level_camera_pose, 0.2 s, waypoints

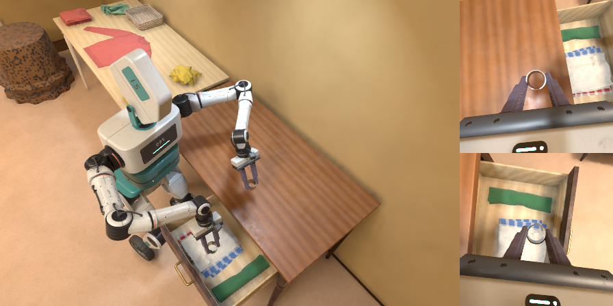R -33 1271 525, 17 96 -24, -81 -1 -59, 42. L 143 1197 808, 25 90 -34, -81 0 -59, 43. Base. Camera 2118, 3 77 64, 100 -3 0
R492818381517596476419499441042 L536799452525590466419500441043 B500500500

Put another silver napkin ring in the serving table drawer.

R497826379517596476419500441040 L536799452525590466419500441040
